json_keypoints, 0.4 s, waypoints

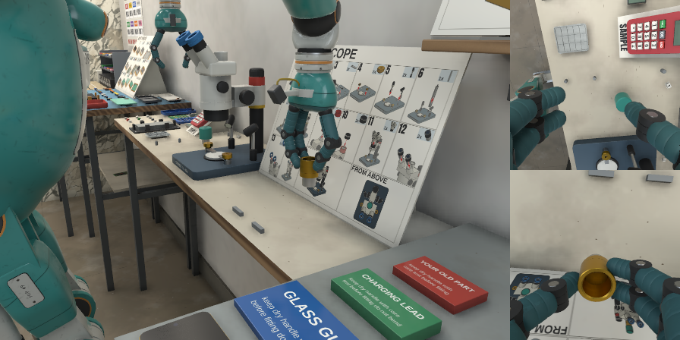R 438 -366 104, -1 -1 -100, -12 99 -1, 21, tips 0 -20 144, 12 18 146, -12 19 146. L 429 293 229, -1 0 -100, 98 -17 -1, 51, tips 0 35 146, 12 -34 146, -12 -33 146. Base. Camera 34 -898 305, 46 83 -31, 87 -49 0
{"right": {"points": [438.9, -364.7, 224.1, 440.6, -386.2, 104.2, 435.8, -345.4, 103.9], "thumb": [0.0, -19.8, 143.8], "index": [11.5, 18.1, 146.1], "middle": [-11.5, 18.7, 146.2]}, "left": {"points": [429.8, 293.0, 349.1, 464.1, 287.3, 228.9, 393.8, 299.7, 229.4], "thumb": [0.0, 35.0, 145.5], "index": [11.5, -33.6, 146.2], "middle": [-11.5, -33.4, 146.1]}, "base": [0.0, 0.0, 0.000]}

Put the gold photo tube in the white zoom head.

{"right": {"points": [440.7, -306.9, 266.7, 449.5, -315.4, 146.6, 429.2, -298.6, 146.8], "thumb": [0.0, 7.0, 130.2], "index": [11.5, -5.0, 136.5], "middle": [-11.5, -3.8, 137.1]}, "left": {"points": [429.7, 293.3, 349.2, 464.4, 287.5, 228.9, 393.4, 300.0, 229.4], "thumb": [0.0, 34.7, 145.5], "index": [11.5, -34.0, 146.3], "middle": [-11.5, -33.8, 146.2]}}
